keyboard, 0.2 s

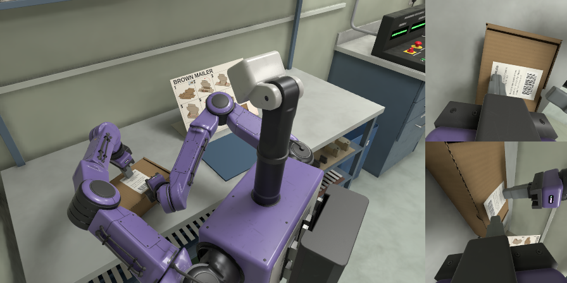R -217 748 734, -49 47 73, -40 -87 29, 0. L -313 766 803, 14 97 20, 81 0 -59, 0. Base. Camera 856, 0 61 79, 100 1 0

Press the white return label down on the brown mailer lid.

R> a21 f1 w17 k3 q6 j2
